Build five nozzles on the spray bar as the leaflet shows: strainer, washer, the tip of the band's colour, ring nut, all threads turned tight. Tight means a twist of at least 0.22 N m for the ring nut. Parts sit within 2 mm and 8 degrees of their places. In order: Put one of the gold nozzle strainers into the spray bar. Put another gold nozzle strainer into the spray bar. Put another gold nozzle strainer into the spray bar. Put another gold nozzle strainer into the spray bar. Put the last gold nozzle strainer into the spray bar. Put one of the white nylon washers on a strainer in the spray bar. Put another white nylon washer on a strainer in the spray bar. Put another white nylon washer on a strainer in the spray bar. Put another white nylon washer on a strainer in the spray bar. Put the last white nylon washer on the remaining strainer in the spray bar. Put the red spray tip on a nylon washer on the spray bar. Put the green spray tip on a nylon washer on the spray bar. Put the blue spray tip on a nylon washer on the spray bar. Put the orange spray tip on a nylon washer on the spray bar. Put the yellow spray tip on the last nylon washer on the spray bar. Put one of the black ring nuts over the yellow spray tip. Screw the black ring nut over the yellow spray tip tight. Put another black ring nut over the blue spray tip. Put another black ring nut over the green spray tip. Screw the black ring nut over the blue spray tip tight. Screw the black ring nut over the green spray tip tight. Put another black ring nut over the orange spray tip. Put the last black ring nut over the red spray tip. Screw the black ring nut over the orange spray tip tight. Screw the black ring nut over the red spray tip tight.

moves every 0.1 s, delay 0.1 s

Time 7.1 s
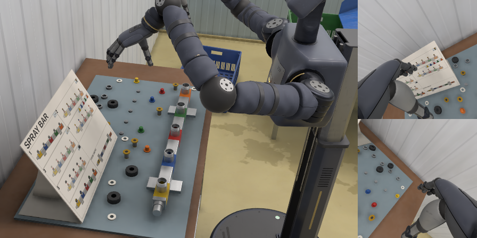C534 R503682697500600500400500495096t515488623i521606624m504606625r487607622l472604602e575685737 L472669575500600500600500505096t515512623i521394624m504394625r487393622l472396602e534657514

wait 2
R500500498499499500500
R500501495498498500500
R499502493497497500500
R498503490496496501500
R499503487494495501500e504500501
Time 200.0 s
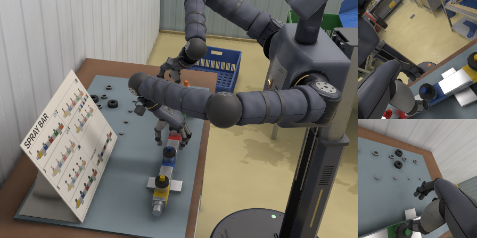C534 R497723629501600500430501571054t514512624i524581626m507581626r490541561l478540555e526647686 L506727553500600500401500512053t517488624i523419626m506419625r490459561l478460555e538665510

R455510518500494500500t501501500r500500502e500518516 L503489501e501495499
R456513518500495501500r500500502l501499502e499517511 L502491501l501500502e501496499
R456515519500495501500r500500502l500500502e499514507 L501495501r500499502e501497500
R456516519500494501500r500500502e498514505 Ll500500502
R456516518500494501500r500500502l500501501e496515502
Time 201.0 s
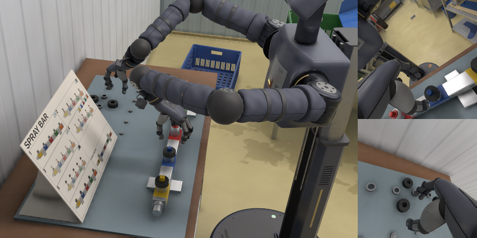C534 R447738648501600500416501555053t515513624i524581626m507581626r490540566l478539560e522664689 L507723553500600500401500512053t515488624i523419626m506419625r490460566l478461559e539663509

R458518517500495501500
R459519516500494501500
R467519512500495501500
R478519508500496501500
R488513504500497501500
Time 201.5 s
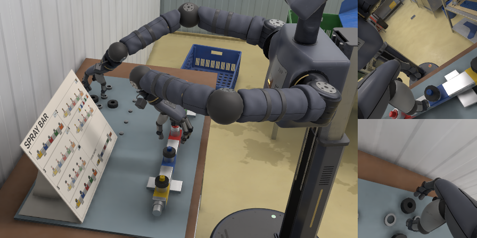C534 R429747655501600500412500547053t515513624i524581626m507581626r490540566l478539560e518673682 L507723553500600500401500512053t515488624i523419626m506419625r490460566l479461560e539663509

R496505500
hold
hold
hold
hold
R500506500t500505500i500495500m500494500
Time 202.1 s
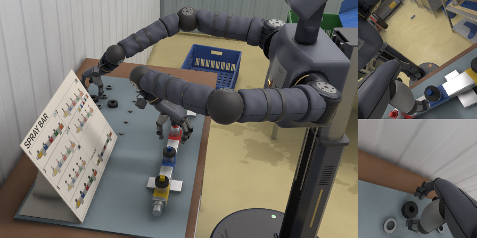C534 R427750655500600500411500546053t515513624i524581626m507581626r490540566l478539560e517677680 L507723553500600500401500512053t515488624i523419626m506419625r490460566l479461560e539663509

R500511500
R500511499t500505500i500495500m500494500
R500508499t500504500i500494500m500494500
R500505500t500504500i500494500m500494500
Rt500504500i500494500m500494500
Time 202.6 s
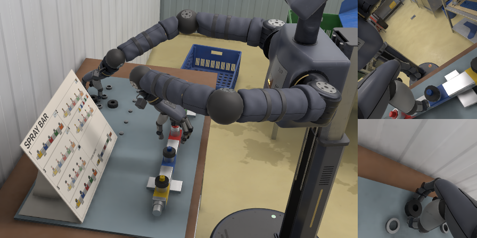C534 R427754655500600500411500546041t515518624i524574626m507574626r490540566l478539560e517679679 L507723553500600500401500512053t515488624i523419626m506419625r490460566l479461560e539663509

Rt500499500i500494500m500499500
Rt500505499i500497499m500497498
Rt501514497i499495498m499494497r500501498l501500498
Rt502522496i499493498m499491497r500500497
Rt501517497i499494499m500493498r500500497l501501497
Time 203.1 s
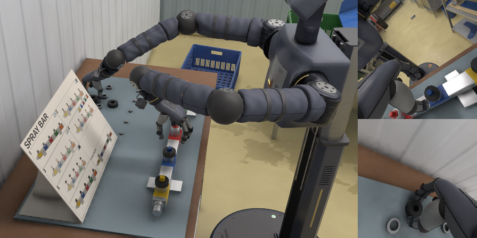C534 R427754655500600500411500546035t515519624i524570625m506570625r490540565l479539559e517680679 L507723553500600500401500512053t515488624i523419626m506419625r490460566l479461560e539663509

Ri499493499m500492498r500500497
R501498500t501515497i499492498r500500497l501500498
R500489500r500500497l500500498e500491501 Le500500500
R500478500e501486503
R500465500r500501497l500500498e502481505
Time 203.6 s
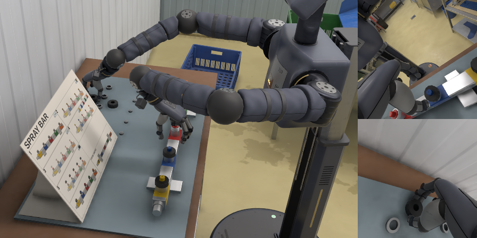C534 R426751655500600500411500546035t515520624i524570625m506570625r490540561l479540555e517676680 L507723553500600500401500512053t515488624i523419626m506419625r490460566l479461560e539663509

R501456500e504478507
R500452500t500516497r500501497l500501498e504477505
R501455500e504477503
R500463500
R500474500r500501499l500501499
